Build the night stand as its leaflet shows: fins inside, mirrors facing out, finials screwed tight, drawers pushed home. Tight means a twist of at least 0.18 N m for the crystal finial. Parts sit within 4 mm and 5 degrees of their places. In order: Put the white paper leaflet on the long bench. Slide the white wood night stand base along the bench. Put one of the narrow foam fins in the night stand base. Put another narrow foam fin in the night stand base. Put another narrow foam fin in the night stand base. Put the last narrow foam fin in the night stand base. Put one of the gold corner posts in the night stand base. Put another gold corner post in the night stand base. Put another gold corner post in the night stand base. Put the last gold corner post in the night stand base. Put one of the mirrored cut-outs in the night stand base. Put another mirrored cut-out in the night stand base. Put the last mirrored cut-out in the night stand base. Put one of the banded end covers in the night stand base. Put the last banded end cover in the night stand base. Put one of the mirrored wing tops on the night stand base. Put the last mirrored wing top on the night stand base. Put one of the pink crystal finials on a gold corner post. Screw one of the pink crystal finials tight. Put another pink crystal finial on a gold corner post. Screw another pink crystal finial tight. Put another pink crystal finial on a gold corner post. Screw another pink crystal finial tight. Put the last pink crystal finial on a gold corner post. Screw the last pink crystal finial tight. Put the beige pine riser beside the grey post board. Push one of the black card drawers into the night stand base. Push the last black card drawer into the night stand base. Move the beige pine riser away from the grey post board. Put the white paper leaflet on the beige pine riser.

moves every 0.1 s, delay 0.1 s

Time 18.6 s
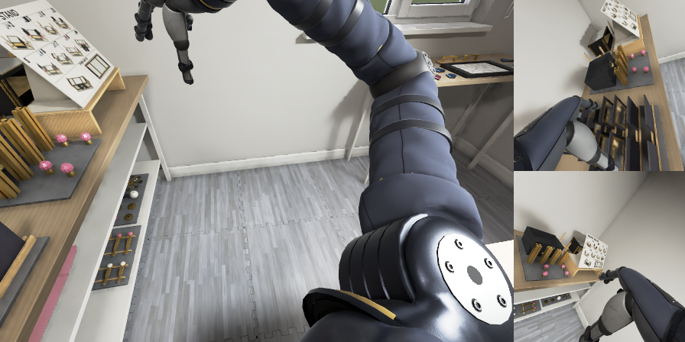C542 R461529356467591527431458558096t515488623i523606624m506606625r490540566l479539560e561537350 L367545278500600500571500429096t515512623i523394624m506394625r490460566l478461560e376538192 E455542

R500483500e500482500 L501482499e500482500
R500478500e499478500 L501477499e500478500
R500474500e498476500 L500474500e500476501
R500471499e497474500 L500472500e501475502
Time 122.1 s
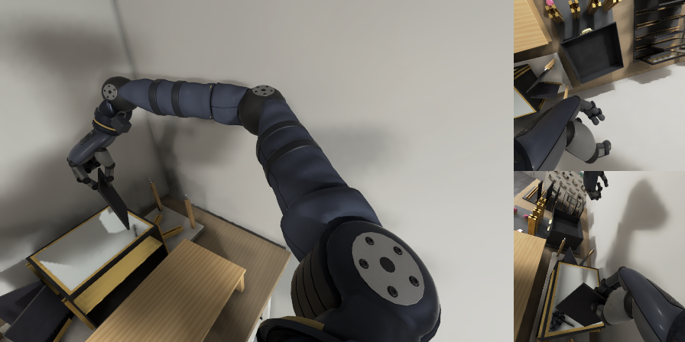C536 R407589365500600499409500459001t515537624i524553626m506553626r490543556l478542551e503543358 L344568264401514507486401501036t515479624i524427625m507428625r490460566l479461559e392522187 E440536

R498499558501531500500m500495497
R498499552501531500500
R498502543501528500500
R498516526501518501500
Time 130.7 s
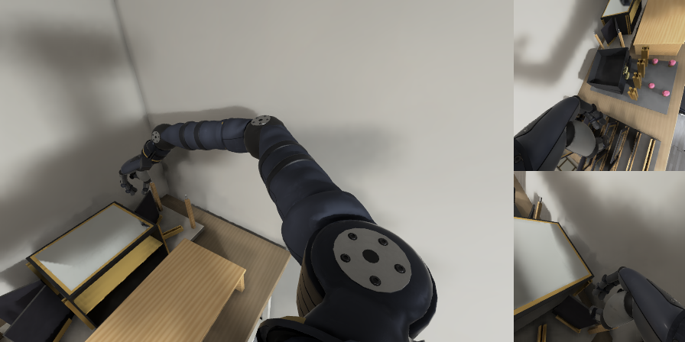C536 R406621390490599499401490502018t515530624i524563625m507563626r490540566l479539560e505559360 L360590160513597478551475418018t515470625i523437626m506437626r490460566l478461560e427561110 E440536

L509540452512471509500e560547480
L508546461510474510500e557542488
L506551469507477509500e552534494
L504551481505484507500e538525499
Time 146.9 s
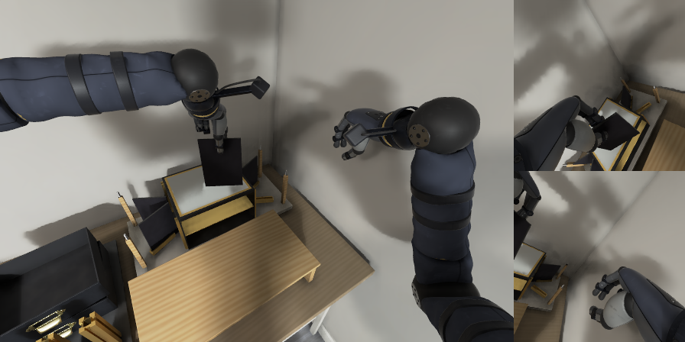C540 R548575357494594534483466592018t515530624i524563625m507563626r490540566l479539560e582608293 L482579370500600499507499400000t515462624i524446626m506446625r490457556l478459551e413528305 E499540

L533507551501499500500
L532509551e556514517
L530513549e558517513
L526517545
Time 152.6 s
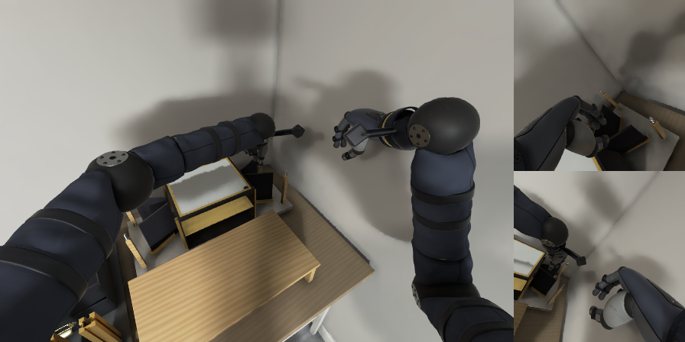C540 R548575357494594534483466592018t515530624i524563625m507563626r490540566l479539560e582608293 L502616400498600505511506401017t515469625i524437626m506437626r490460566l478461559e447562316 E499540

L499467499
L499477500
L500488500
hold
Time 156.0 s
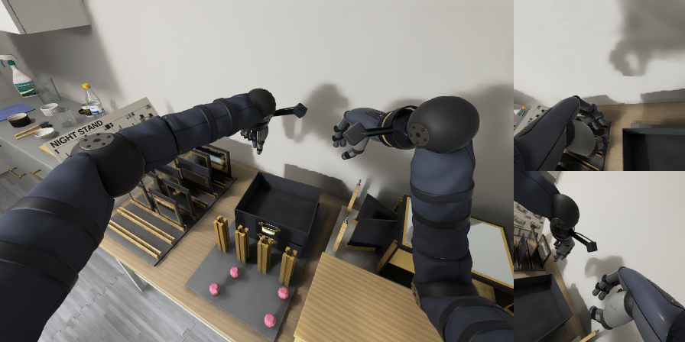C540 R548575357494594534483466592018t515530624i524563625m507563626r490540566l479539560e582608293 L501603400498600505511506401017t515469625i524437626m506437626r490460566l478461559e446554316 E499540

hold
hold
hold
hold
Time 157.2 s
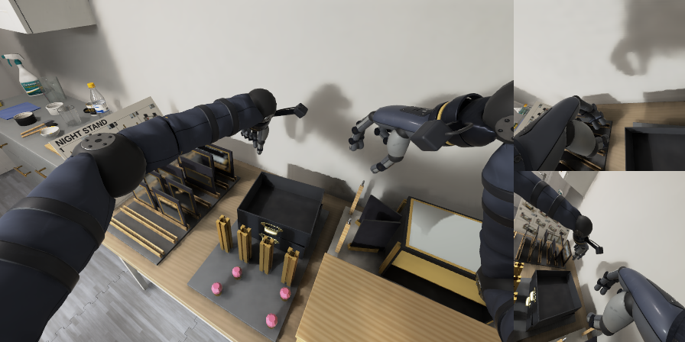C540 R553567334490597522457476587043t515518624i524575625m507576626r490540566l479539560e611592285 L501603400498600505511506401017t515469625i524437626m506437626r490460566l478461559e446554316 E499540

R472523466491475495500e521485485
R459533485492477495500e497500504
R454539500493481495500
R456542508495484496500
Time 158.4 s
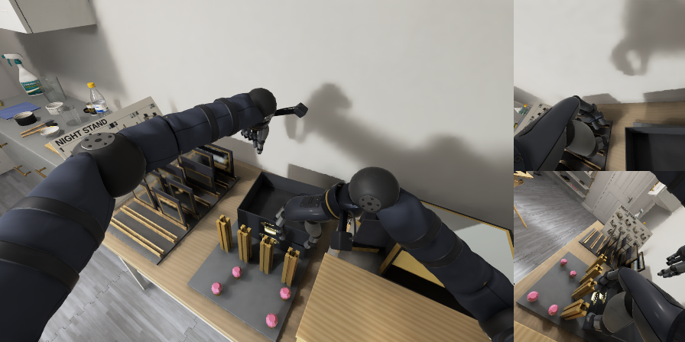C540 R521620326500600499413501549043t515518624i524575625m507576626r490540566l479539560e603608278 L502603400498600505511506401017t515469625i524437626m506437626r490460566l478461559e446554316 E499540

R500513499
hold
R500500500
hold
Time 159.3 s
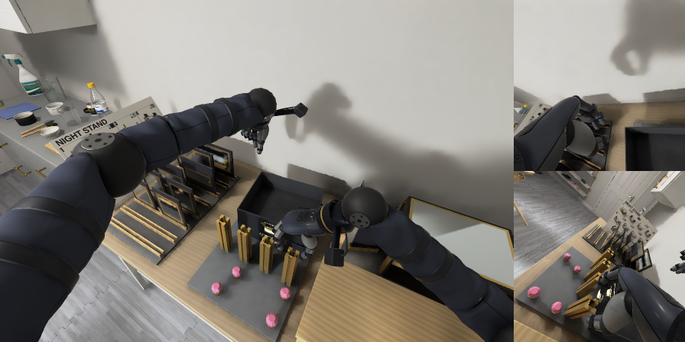C540 R522628326500600500413500549043t515518624i524575625m507576626r490540566l479539560e604611274 L502603400498600505511506401017t515469625i524437626m506437626r490460566l478461559e446554316 E499540

R501520500
R500517500
R500510500
hold
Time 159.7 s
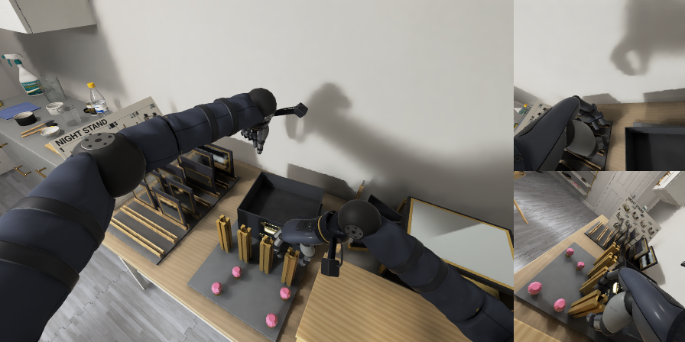C540 R522636326500600500413500549043t515518624i524575625m507576626r490540566l479539560e604612271 L502603400498600505511506401017t515469625i524437626m506437626r490460566l478461559e446554316 E499540

hold
Rt500505500i500495500m500495499
Rt500506500m500494500
Ri500495500m500494500
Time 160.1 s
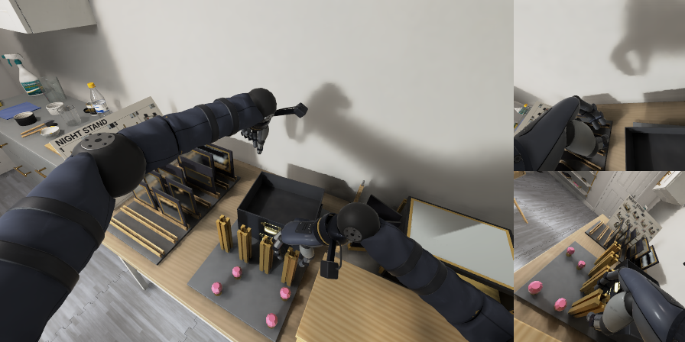C540 R522637326500600500413500549035t515522624i524572625m507572625r490540566l479539560e604613271 L502603400498600505511506401017t515469625i524437626m506437626r490460566l478461559e446554316 E499540

Rt500504500i500495500m500495500
Rt500503500i500495500m500494500
Rt500504500i500494500m500494500
Rt499504500i500494500m500494500
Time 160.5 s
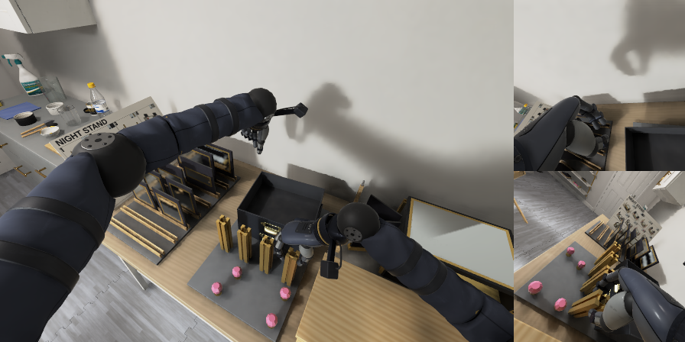C540 R522637326500600500413500549026t516525624i524566626m507566626r490540566l479539560e604612271 L502603400498600505511506401017t515469625i524437626m506437626r490460566l478461559e446554316 E499540

Rt499500500i500499500m500498500
Rt500509498i499497499m499496498r500500499l500500499
Rt501518495i498493497m499493496r500500497l500500497
Rt502523493i498490497m499490495l501500497
Rr500500497
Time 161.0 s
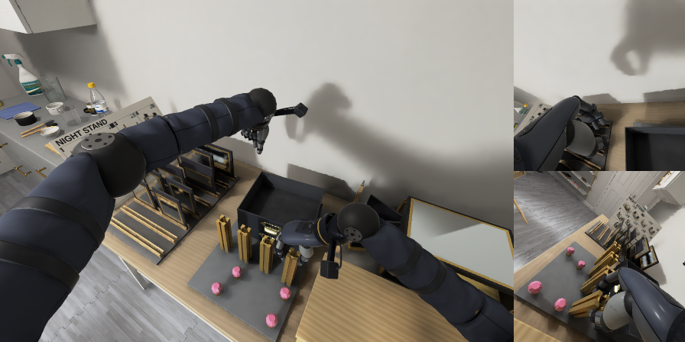C540 R522637326500600500413500549023t515526624i523564625m506564625r490540565l479539558e604613271 L502603400498600505511506401017t515469625i524437626m506437626r490460566l478461559e446554316 E499540

Ri499489497m500489496r500500497l501501498
Rl500500498
Rr500500497l500500498
Rl500500498 E497499
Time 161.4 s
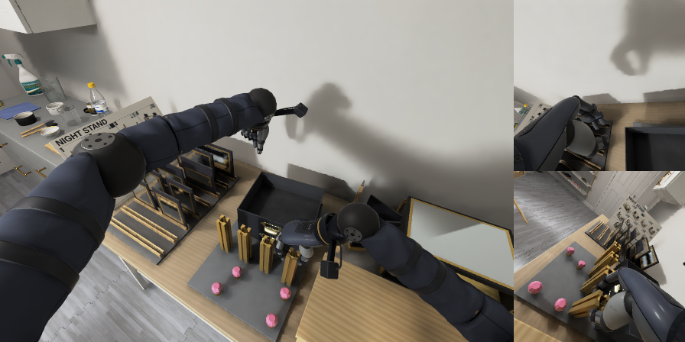C540 R522637326500600500413500549022t515527624i524564625m507564625r490540561l479539555e604613271 L502603400498600505511506401017t515469625i524437626m506437626r490460566l478461559e446554316 E499540

Rt502522493r500501497l500501498 E481497
E452494
E418490
Rr499501498l500501499 E391486
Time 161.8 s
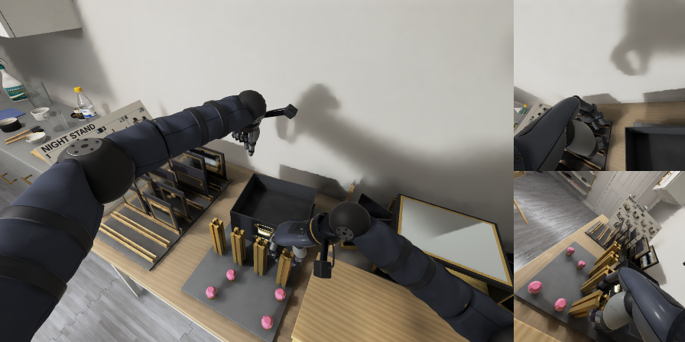C540 R515637327500600500410500543022t515527624i524564625m507564625r490541558l479540553e601613278 L490603399498600505518506402017t515469625i524437626m506437626r490460566l478461559e440554312 E495540

E379484
E385485
Rr500502499l500501499 E409489
E445493
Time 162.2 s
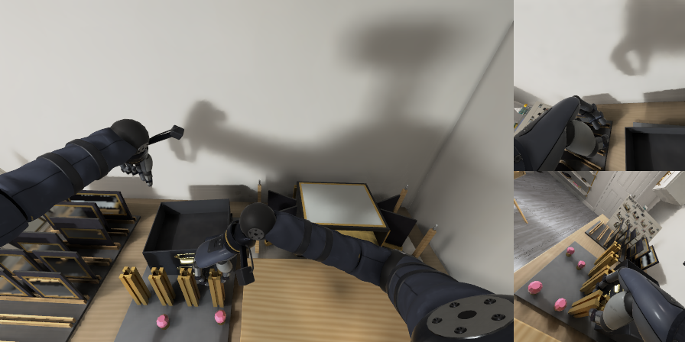C536 R463638321500600500400500491022t515527624i524564625m507564625r490542556l478541552e562614322 L405604370495600503566506425017t515469625i524437626m506437626r490460566l478461559e406556270 E465536

hold
hold
hold
hold
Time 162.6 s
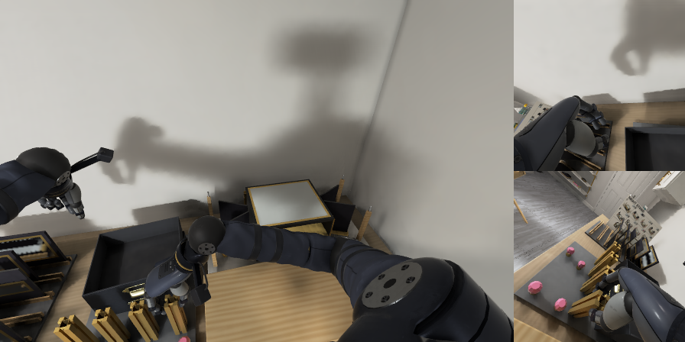C535 R451639315500600500402500478022t515527624i524564625m507564625r490543556l478542551e549615329 L386605356495600503575506434017t515469625i524437626m506437626r490460566l478461559e402556257 E457535

hold
hold
R500490499
R500479499
R500464500
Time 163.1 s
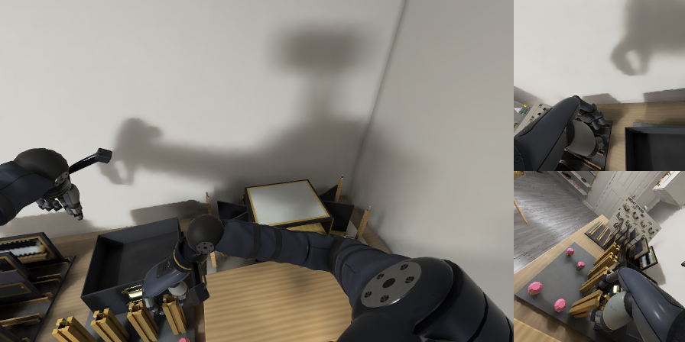C535 R451635315500600500402500478022t515527624i524564625m507564625r490543556l478542551e548613330 L386605355495600503575506434017t515469625i524437626m506437626r490460566l478461559e402556256 E457535

R500452500e482487513
R499443500e476483515
R499439500e471478518
R500436500
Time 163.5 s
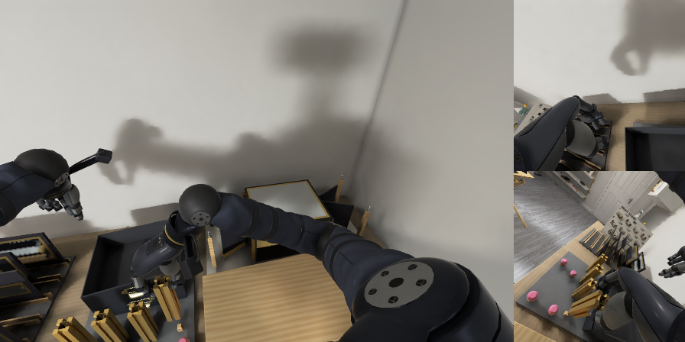C535 R450612315500600500402500478022t515527624i524564625m507564625r490543556l478542551e539606337 L386605355495600503575506434017t515469625i524437626m506437626r490460566l478461559e402556256 E457535

R503439502500501499500
R516455513500508499500
R531472526500515500500
R543486536500518500500
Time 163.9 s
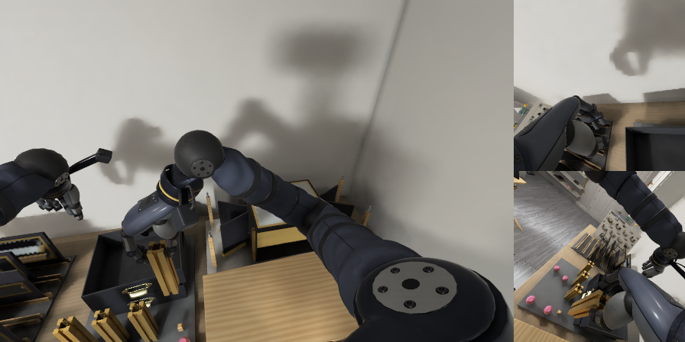C535 R458592321500600500401500489022t515527624i524564625m507564625r490543556l478542551e538596344 L386605355495600503575506434017t515469625i524437626m506437626r490460566l478461559e402556257 E457535

R548494540500518500500
R549497541500517500500e559493493
R548497541500516500500
R547498540500516499500
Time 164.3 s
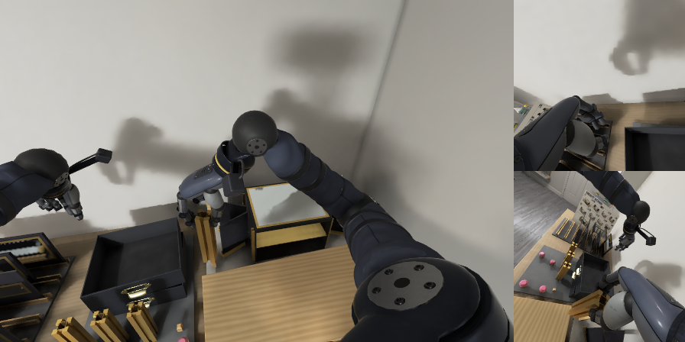C535 R478590338499600500401499515022t515527624i524564625m507564625r490543556l478542551e563592341 L386605355495600503575506434017t515469625i524437626m506437626r490460566l478461559e401556256 E457535

R547498541500516499500e553486482
R548498541500515499500e546492479
R548499541500515499500e534499479
R548499541500515499500e523507481
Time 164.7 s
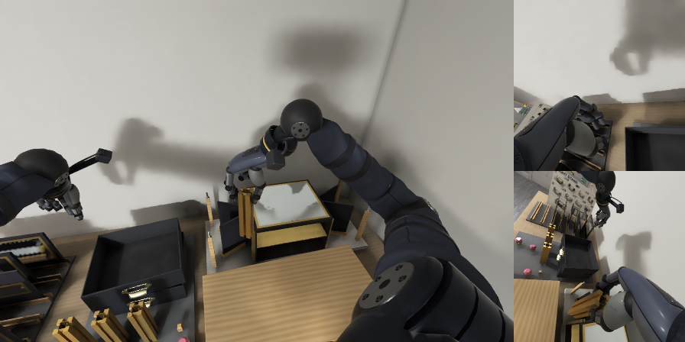C535 R498589356500600500407500537022t515527624i524564625m507564625r490543556l478542551e582589332 L386605355495600503575506434017t515469625i524437626m506437626r490460566l478461559e401556256 E457535

R548499542501516499500
R548499542501516499500
R548499541500515499500
R548500541500515500500
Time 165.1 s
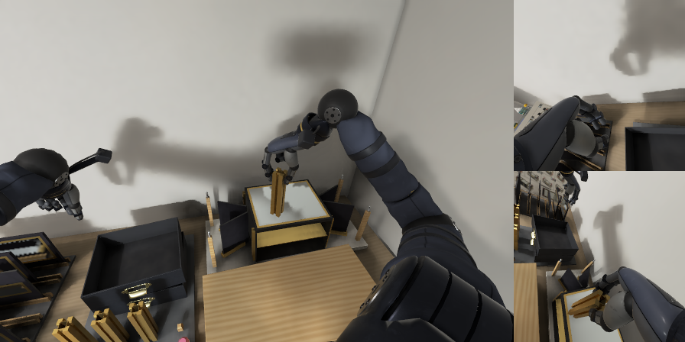C535 R517588371499600500417500555022t515527624i524564625m507564625r490543556l478542551e586592327 L386605355495600503575506434017t515469625i524437626m506437626r490460566l478461559e402556256 E457535

R548500542500516499500
R548500542500516499500
R548500541500516499500
R548500541500516499500
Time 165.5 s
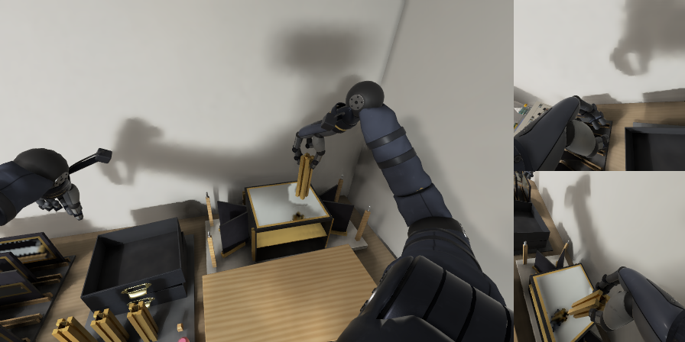C535 R540588391499600500434500575022t515527624i524564625m507564625r490543556l478542551e589592325 L386605355495600503575506434017t515469625i524437626m506437626r490460566l478461559e402556256 E457535

R548500542501516499500
R548500542501516499500
R548501542500517499500
R548501542500517499500
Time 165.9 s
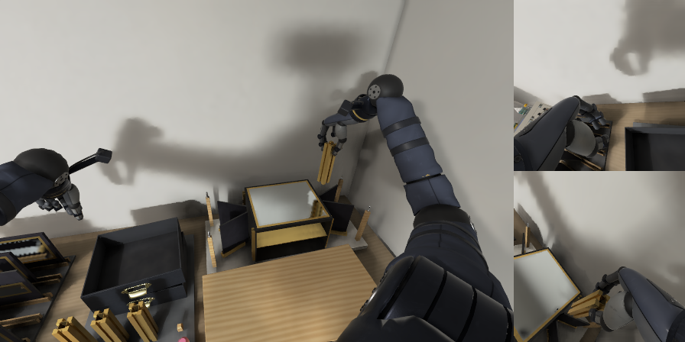C535 R561588409500600499453500588022t515527624i524564625m507564625r490543556l478542551e590585327 L386605355495600503575506434017t515469625i524437626m506437626r490460566l478461559e402556256 E457535

R547501540501518499500t503521494
R541503535501518499500
R533507529501516500500
R519514517501510500500
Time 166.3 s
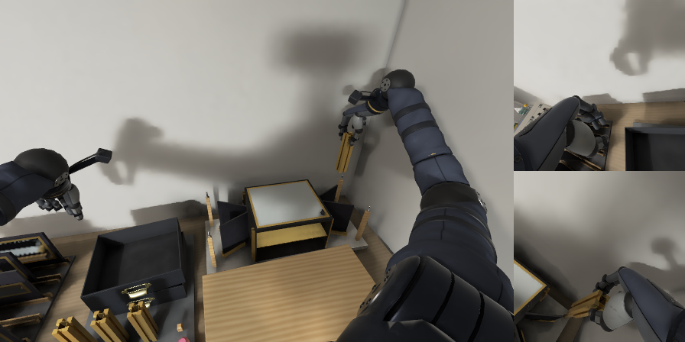C535 R578589424499600500476500597022t516527624i524564625m507564625r490543556l478542551e591575331 L386605355495600503575506434017t515469625i524437626m506437626r490460566l478461559e401556256 E457535

R506519506
R500515501500501499500e500508497
Re501501498
R499501499
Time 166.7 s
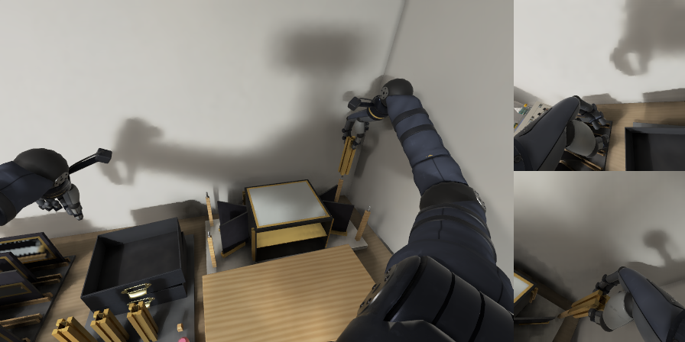C535 R580594426500600500480500598022t516527624i524564625m507564625r490543556l478542551e591577330 L386605355495600503575506434017t515469625i524437626m506437626r490460566l478461559e402556256 E457535

hold
R500501500
R500505501
R499509501499499500500
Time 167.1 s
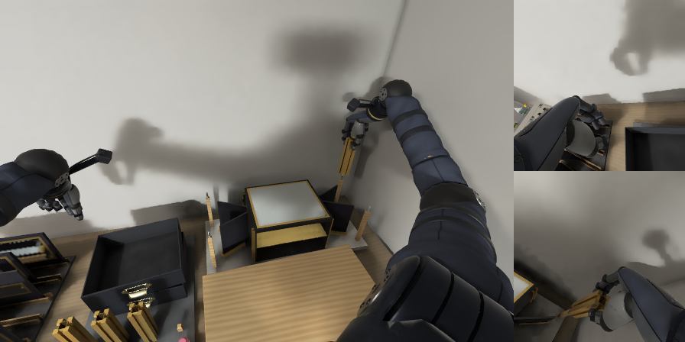C535 R580595426500600500480500598022t516527624i524564625m507564625r490543556l478542551e591578330 L386605355495600503575506434017t515469625i524437626m506437626r490460566l478461559e402556256 E457535

R499514501
R500516500
R500518500
R500518500
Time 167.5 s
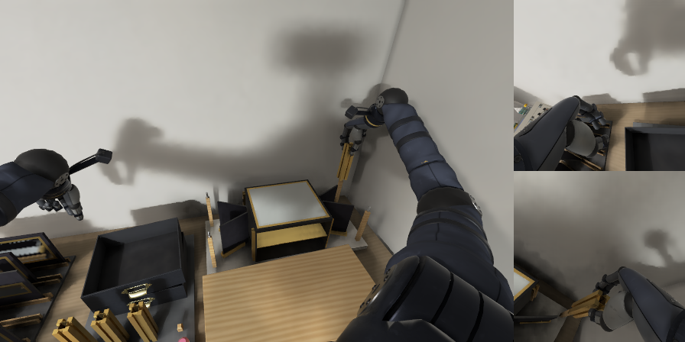C535 R580602426500600499479501598022t516527624i524564625m507564625r490543556l478542551e590581329 L386605355495600503575506434017t515469625i524437626m506437626r490460566l478461559e402556256 E457535

R500524500
R500530499
R500536499
R500539500
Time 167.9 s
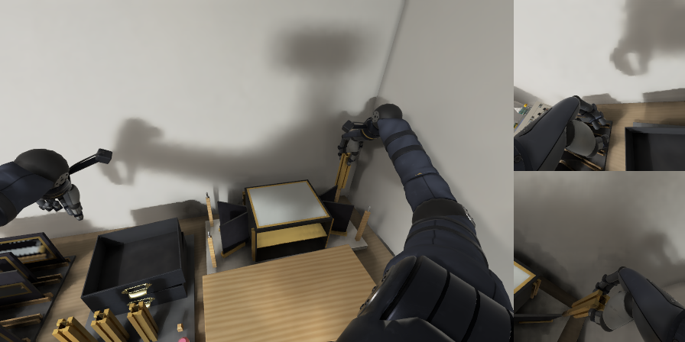C535 R580614426500600499479501598022t516527624i524564625m507564625r490543556l478542551e589588327 L386605355495600503575506434017t515469625i524437626m506437626r490460566l478461559e402556256 E457535

R500540500
R500539500
R499533500
R499526499
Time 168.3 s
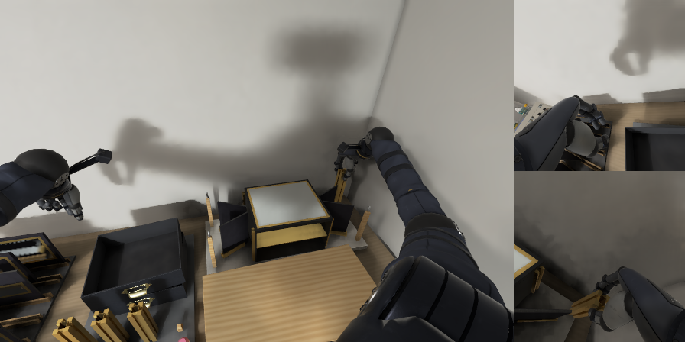C535 R580631426500600499479501598022t516527624i524564625m507564625r490543556l478542551e587595325 L386605355495600503575506434017t515469625i524437626m506437626r490460566l478461559e402556256 E457535

R500519499
R500515500
R499508500
Rt501522493m499490496
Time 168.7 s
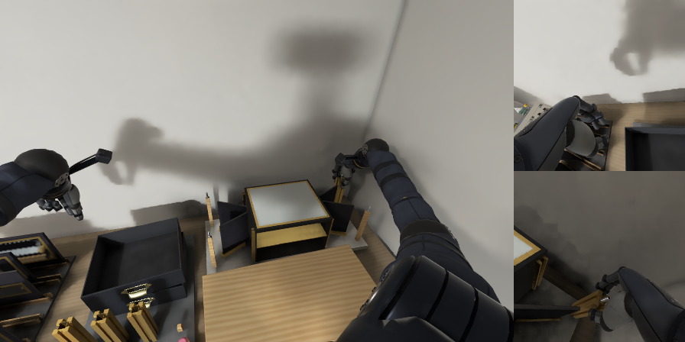C535 R580637426500600499479501598022t516527624i524564625m507563625r490543556l478542551e585597325 L386605355495600503575506434017t515469625i524437626m506437626r490460566l478461559e402556256 E457535

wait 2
Rt501511497i499495498m500495498
Rt501500500i501500500m501500500
Rt500499500i500502500m500501500
Rt500498500i500503500m500503500
Rt500497500i499504500m500504500
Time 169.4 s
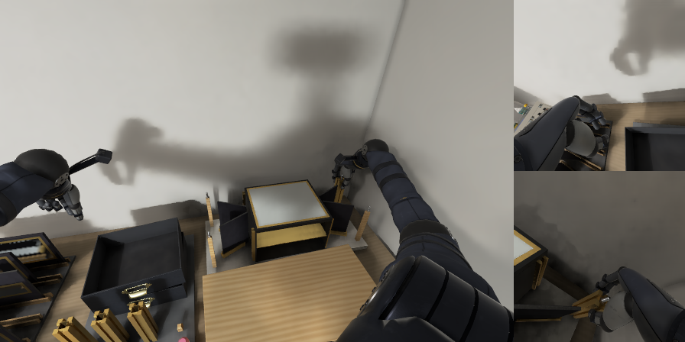C535 R580637426500600499479501598026t515525624i524566626m507565626r490543556l478542551e585597325 L386605355495600503575506434017t515469625i524437626m506437626r490460566l478461559e402556256 E457535

Rt500493500i500508500m500509500r500499502l500499501
Ri500508500m500509500r500496504l501498505
Rt500496500r500499505l500499503
Rt500499500m500502500r500499503l501499505
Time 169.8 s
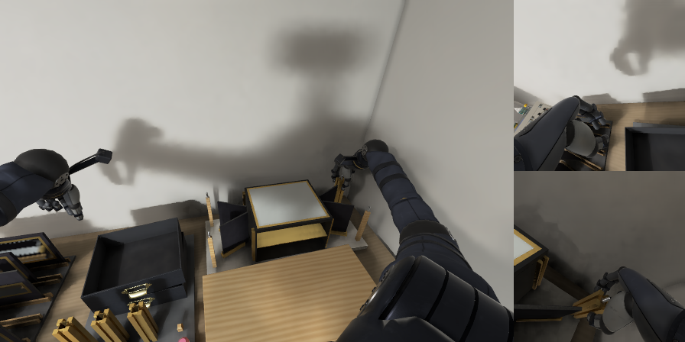C535 R580638426500600499479501598041t515518624i524574625m507575626r490540559l478540554e585597325 L386605355495600503575506434017t515469625i524437626m506437626r490460566l478461559e402556256 E457535

Rr500501504l501499504
R500495500
R500488500r500501503l500500502
R500479500r500500502
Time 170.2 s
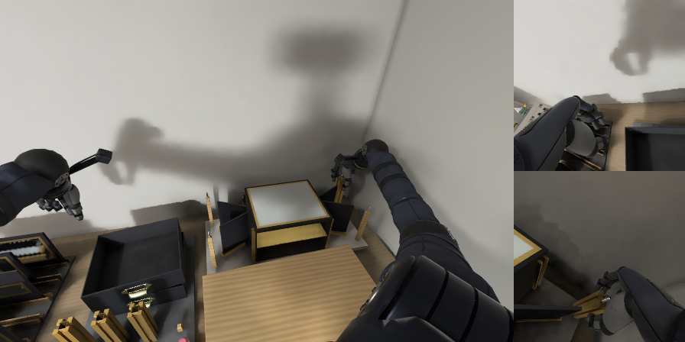C535 R580636426500600499479501598043t515518624i524575625m507576626r490541563l479539558e586596325 L386605355495600503575506434017t515469625i524437626m506437626r490460566l478461559e402556256 E457535

R501472499l500500501
R500471499r500499501
R500476499r500499501e506488502
R500484500
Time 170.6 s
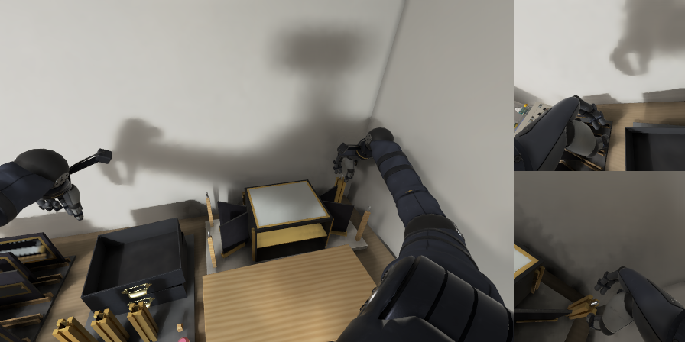C535 R580625426500600499479501598043t515518624i524575625m507576626r490541565l478539559e588592326 L386605355495600503575506434017t515469625i524437626m506437626r490460566l478461559e402556257 E457535

R500493500
hold
hold
R494498495500496500500
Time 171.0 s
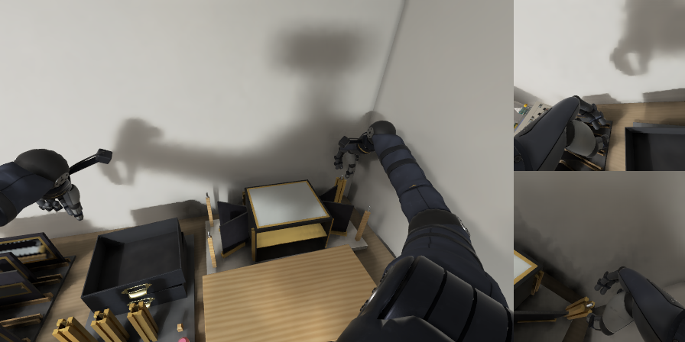C535 R580623426500600499479501598043t515518624i524575625m507576626r490540566l478539559e589591326 L386605355495600503575506434017t515469625i524437626m506437626r490460566l478461559e402556256 E457535

R486497489500493500500
R475497480500490500500
R466497472500487500500
R457497466500485500500
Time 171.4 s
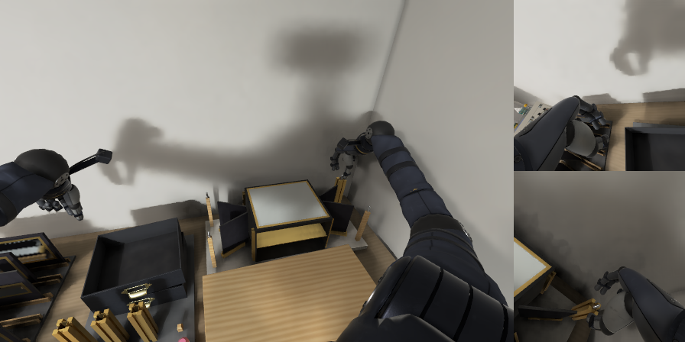C535 R574622422500600499470501595043t515518624i524575625m507576626r490540566l478539559e589594324 L386605355495600503575506434017t515469625i524437626m506437626r490460566l478461559e402556256 E457535

R452498462500484500500
R450499460499485500500
R450499460499485501500
R449499460499485501500
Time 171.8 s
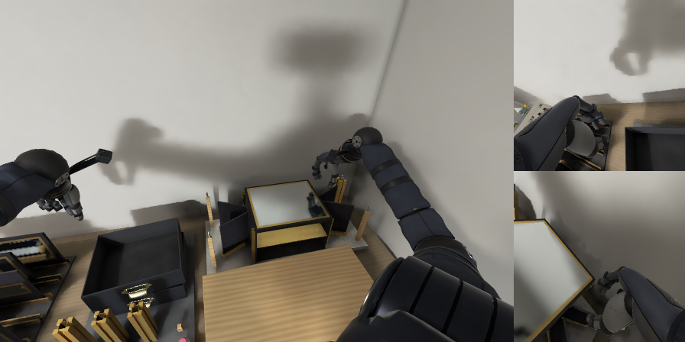C535 R552621404501600500448501585043t515518624i524575625m507576626r490540566l478539559e590603315 L386605355495600503575506434017t515469625i524437626m506437626r490460566l478461559e402556257 E457535

R449499460499485501500
R449499460499485501500
R449499460500485500500
R449499460500486500500
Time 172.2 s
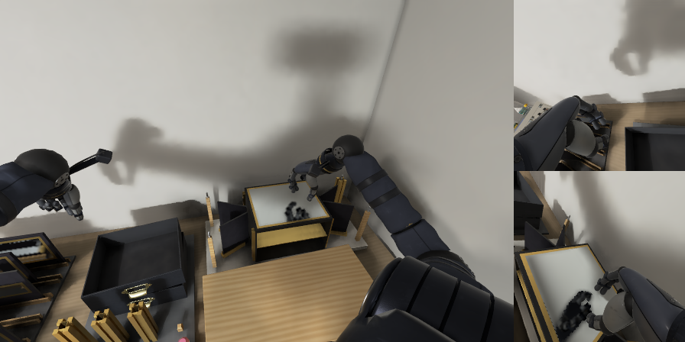C535 R531620387501600500430501572043t515518624i524575625m507576626r490540566l478539559e589606313 L386605355495600503575506434017t515469625i524437626m506437626r490460566l478461559e402556257 E457535

R450499460499486501500
R450500460499486501500
R449500460500486501500
R449499460500486501500
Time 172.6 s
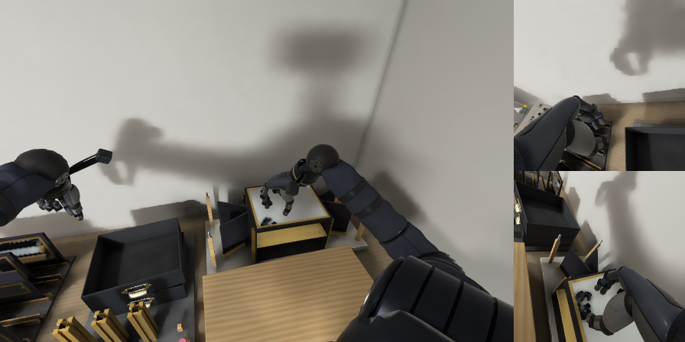C535 R509620370501600500417501556043t515518624i524575625m507576626r490540566l478539559e585607316 L386605355495600503575506434017t515469625i524437626m506437626r490460566l478461559e402556257 E457535

R450499461499486501500
R450499461499486501500
R449499461500485501500
R449499461500485501500
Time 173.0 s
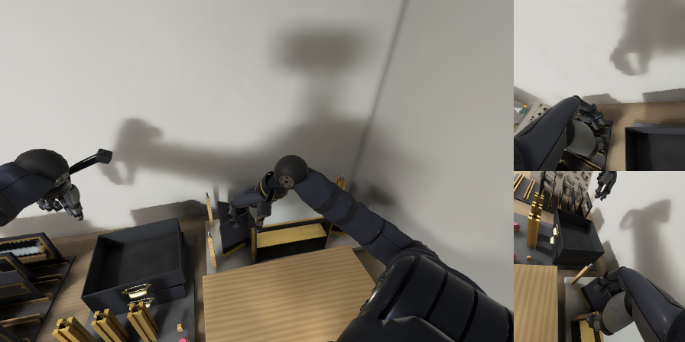C535 R488620353501600500407501537043t515518624i524575625m507576626r490540566l478539559e575609324 L386605355495600503575506434017t515469625i524437626m506437626r490460566l478461559e402556256 E457535

R449499460500486501500e454514513
R449500460500486501500e449516509
R450499461500485500500e447513507
R450499461500485500500
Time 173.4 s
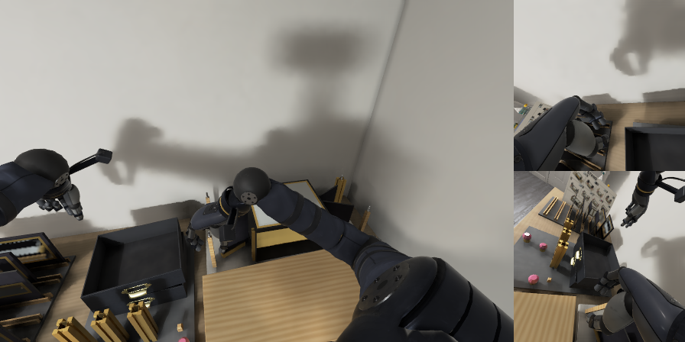C535 R469619338500600500402500519043t515518624i524575625m507576626r490540566l478539559e559613328 L386605355495600503575506434017t515469625i524437626m506437626r490460566l478461559e402556256 E457535

R450499460499485501500
R450500460499485501500
R452501462500484501500
R459505468500485501500
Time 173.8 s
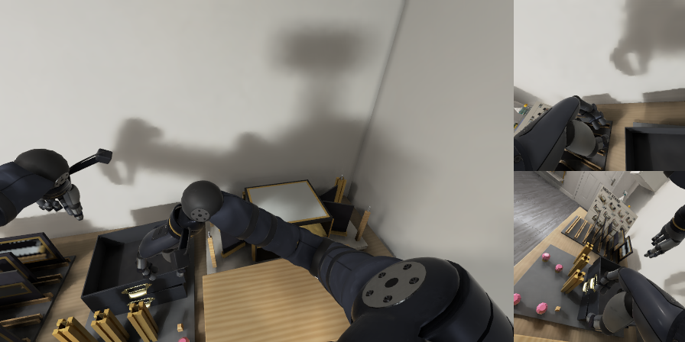C535 R444620319501600500400501493043t515518624i524575625m507576626r490540566l478539559e530616328 L386605355495600503575506434017t515469625i524437626m506437626r490460566l478461559e402556256 E457535

R469510475500486501500
R484516487
R496519496500497501500
R501513500
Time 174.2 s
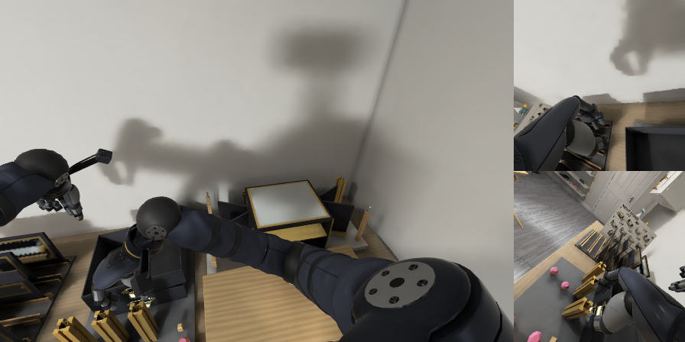C535 R434625311500600500402500478043t515518624i524575625m507576626r490540566l478539559e524617326 L386605355495600503575506434017t515469625i524437626m506437626r490460566l478461559e402556257 E457535

hold
hold
R500500500
R500501500
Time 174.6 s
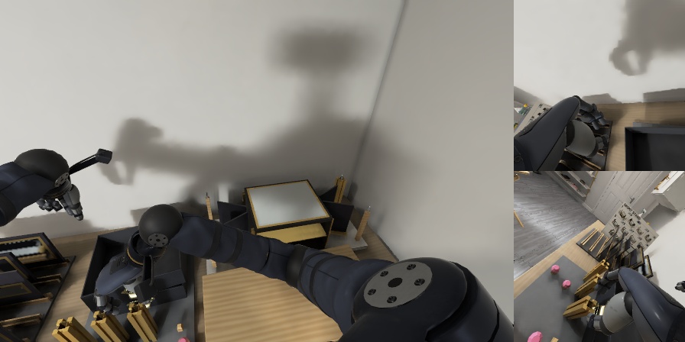C535 R434627311500600500403500477043t515518624i524575625m507576626r490540566l478539559e525618325 L386605355495600503575506434017t515469625i524437626m506437626r490460566l478461559e402556256 E457535

R501508500
R501515500
R501520500
R500521500
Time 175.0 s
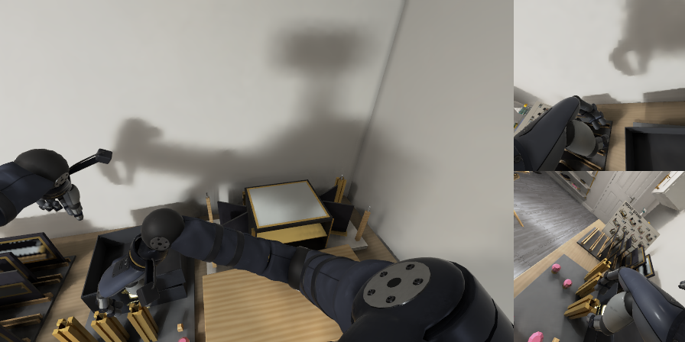C535 R434631311500600500403500477043t515518624i524575625m507576626r490540566l478539559e527620324 L386605355495600503575506434017t515469625i524437626m506437626r490460566l478461559e402556256 E457535

R500520500
R500516500
R500510500
hold
